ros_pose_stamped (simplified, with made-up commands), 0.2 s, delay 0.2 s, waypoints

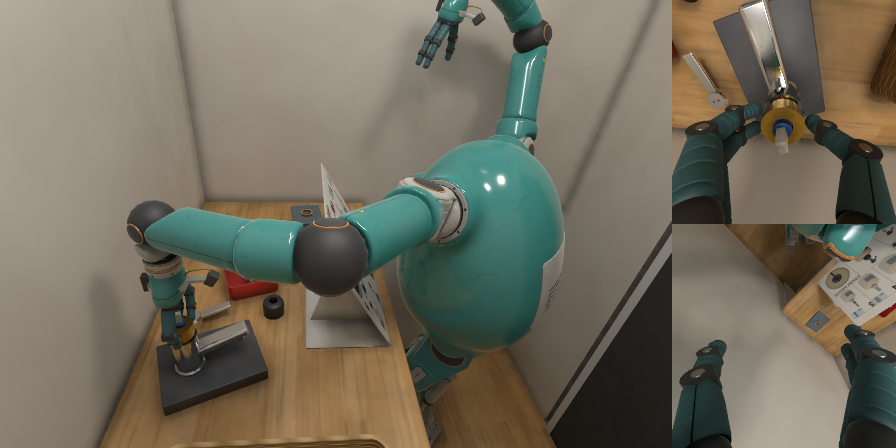R 249 -187 535, 20 0 -98, 0 100 0, 126, tips 0 -75 146, 12 74 147, -12 74 147. L 282 626 140, 0 0 -100, -73 69 0, 47, tips 0 33 145, 12 -32 147, -12 -32 147. Base. Camera -230 832 703, 51 -66 -55, -77 -64 5
right_pose: {position: {x: 0.2490, y: -0.1869, z: 0.5353}, orientation: {x: 0.000, y: 0.995, z: 0.001, w: 0.100}}
right_gripper: {position: 0.1261}
right_thumb: {thumb_x: 0.0000, thumb_y: -0.0749, thumb_z: 0.1456}
right_index: {index_x: 0.0115, index_y: 0.0736, index_z: 0.1467}
right_middle: {middle_x: -0.0115, middle_y: 0.0736, middle_z: 0.1467}
left_pose: {position: {x: 0.2823, y: 0.6258, z: 0.1398}, orientation: {x: -0.395, y: 0.919, z: -0.001, w: 0.001}}
left_gripper: {position: 0.0473}
left_thumb: {thumb_x: 0.0000, thumb_y: 0.0326, thumb_z: 0.1452}
left_index: {index_x: 0.0115, index_y: -0.0317, index_z: 0.1467}
left_middle: {middle_x: -0.0115, middle_y: -0.0320, middle_z: 0.1466}
base: {forward: 0.0000, left: 0.0000, turn_left: 0.000}

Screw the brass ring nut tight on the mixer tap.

right_pose: {position: {x: 0.2494, y: -0.1874, z: 0.5358}, orientation: {x: 0.001, y: 0.995, z: 0.000, w: 0.097}}
left_pose: {position: {x: 0.2818, y: 0.6258, z: 0.1399}, orientation: {x: -0.640, y: 0.769, z: 0.000, w: 0.001}}
left_gripper: {position: 0.0337}
left_thumb: {thumb_x: 0.0000, thumb_y: 0.0250, thumb_z: 0.1453}
left_index: {index_x: 0.0115, index_y: -0.0241, index_z: 0.1467}
left_middle: {middle_x: -0.0115, middle_y: -0.0244, middle_z: 0.1466}
base: {forward: -0.0001, left: 0.0000, turn_left: 0.000}
